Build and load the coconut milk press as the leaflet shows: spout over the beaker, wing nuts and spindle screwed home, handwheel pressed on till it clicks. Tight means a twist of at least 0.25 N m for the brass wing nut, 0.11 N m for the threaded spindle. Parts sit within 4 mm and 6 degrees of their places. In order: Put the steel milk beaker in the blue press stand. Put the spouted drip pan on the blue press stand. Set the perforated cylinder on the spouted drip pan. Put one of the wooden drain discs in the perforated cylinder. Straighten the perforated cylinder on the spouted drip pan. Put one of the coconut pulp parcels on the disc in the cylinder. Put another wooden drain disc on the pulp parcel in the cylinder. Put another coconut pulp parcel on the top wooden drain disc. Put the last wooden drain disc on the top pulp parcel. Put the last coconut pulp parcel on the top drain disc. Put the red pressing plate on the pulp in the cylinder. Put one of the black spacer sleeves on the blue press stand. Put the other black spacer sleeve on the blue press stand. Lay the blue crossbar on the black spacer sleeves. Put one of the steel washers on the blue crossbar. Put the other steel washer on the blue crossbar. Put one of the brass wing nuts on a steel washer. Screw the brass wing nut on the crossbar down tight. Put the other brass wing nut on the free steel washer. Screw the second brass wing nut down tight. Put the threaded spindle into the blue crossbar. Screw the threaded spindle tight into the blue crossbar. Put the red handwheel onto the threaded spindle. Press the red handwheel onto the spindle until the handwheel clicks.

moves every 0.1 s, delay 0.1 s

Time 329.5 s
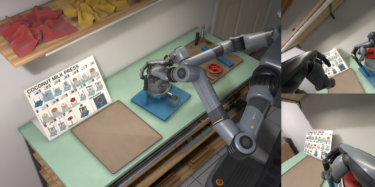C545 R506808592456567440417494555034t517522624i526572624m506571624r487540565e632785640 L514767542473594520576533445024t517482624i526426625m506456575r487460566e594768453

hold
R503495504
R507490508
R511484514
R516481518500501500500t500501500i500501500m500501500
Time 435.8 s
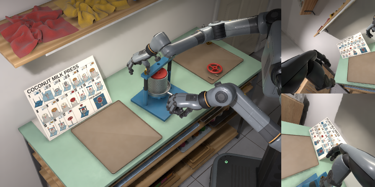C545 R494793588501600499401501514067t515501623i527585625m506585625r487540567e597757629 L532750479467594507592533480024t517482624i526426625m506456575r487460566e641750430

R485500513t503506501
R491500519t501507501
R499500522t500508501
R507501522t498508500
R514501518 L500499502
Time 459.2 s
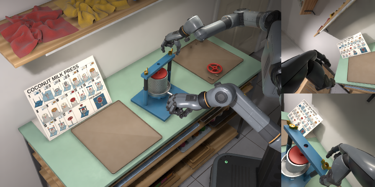C545 R539793632498600498408499540038t516509623i527584625m506544575r487540567e639764671 L532750479468594507592533480024t517482624i526426625m506456575r487460566e641751430

hold
R493498502501500498500
R486496503502500498500
R483496496
R484499490
R483499491
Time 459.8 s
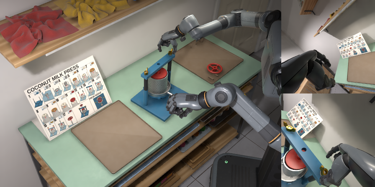C545 R533792631500600500408500540038t516509623i527584625m506544575r487540567e632763668 L532750479468594507592533480024t517482624i526426625m506456575r487460566e641751430

R482499496
R483500503500500500500
R484500510
R488500517
R495500520t501505500
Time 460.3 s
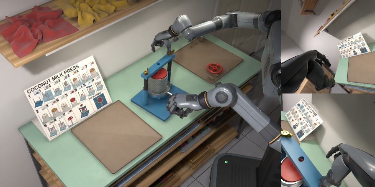C545 R525792633500600500408500540042t517505623i527584625m506544575r487540567e627763665 L532750479467594507592533480024t517482624i526426625m506456575r487460566e641751430

R503501520
R510501518t499505500
R517501513
R521500508t497501500 L500499501
R521501499t496499500e515497509
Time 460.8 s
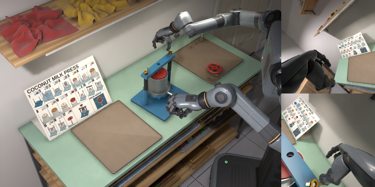C545 R529792640500600500408500540035t519513623i527584625m506544575r487540567e632762668 L532750479468594507592533481024t517482624i526426625m506456575r487460566e641751430

R518501491t497497500
R512501485t498495500 L501500500
R506500480t499494500 L501500499
R498500479t500494500
R491500481t501494500
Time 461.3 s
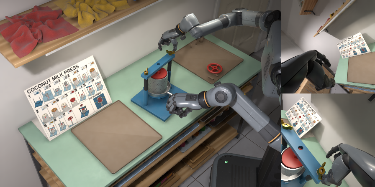C545 R535793634500600500408500540037t514510623i527584625m506544575r487540567e635763670 L532750479467594507592533480024t517482624i526426625m506456575r487460566e641751430

R485500486t502495500
R481499493t504498500
R480500501
R482500508t505503501
R487500514t504506501
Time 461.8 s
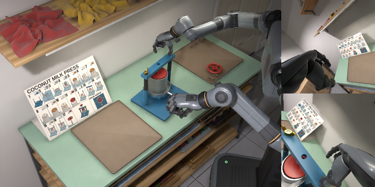C545 R526793631500600500408500540046t517501623i527584625m506544575r487540567e627763665 L532750479467594507592533480024t517482624i526426625m506456575r487460566e641751430

R492500519t502508501
R500500520t501509500
R508500520t499508500
R516500516t498506500 L500499502
R520501510t496503500
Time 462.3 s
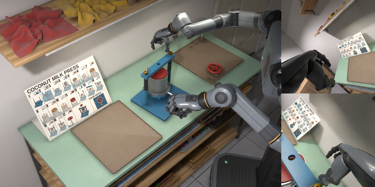C545 R527793640500600500408500540035t521512624i527584625m506544575r487540567e631762668 L532750479468594507592533481024t517482624i526426625m506456575r487460566e641751430

R521501501t495500500e516497509
R519501494t495497500
R514501486t496495499
R508501481t498494499
R499500478t500493499 L500500498
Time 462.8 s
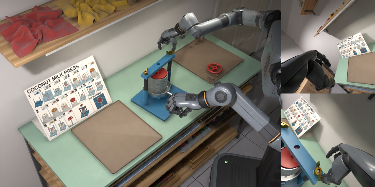C545 R535793637500600500408500540034t515514623i527584625m506544575r487540567e637762671 L532750480468594507592533480024t517482624i526426625m506456575r487460566e641750430

R492499480t501494500
R486499485t502495500
R482499491t504497501
R481500498
R481500506t505502501
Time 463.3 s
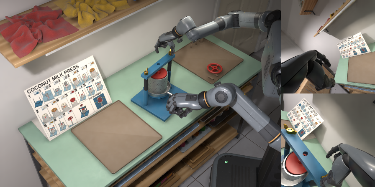C545 R530793630500600500408500540044t514503623i527584625m506544575r487540567e630764667 L532750479467594507592533480024t517482624i526426625m506456575r487460566e641750430

R485500513t504505501
R491500518t503508501
R499500520t501509500 L500500501
R506500520t499509500
R513501517t498507500
